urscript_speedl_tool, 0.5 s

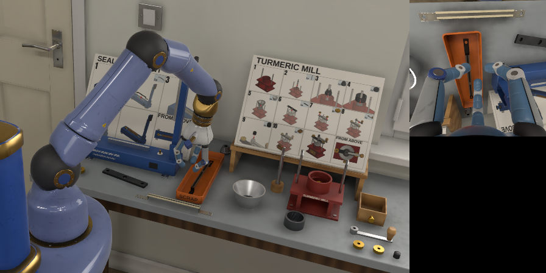R 30 853 1404, -14 99 3, -65 -11 76, 31, tips 0 -24 146, 20 12 147, -20 12 146. Base. Camera 947, 4 47 88, 100 -9 0

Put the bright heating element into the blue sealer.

speedl(in_tool([0.137, -0.068, 0.042, 0.08, -0.21, 1.60]), a=5)
rq_move(199)
set_thumb([0.000, 0.000, 0.000])
set_index([0.000, 0.000, 0.000])
set_middle([0.000, 0.000, 0.000])
set_base([0.000, 0.000, 0.000])
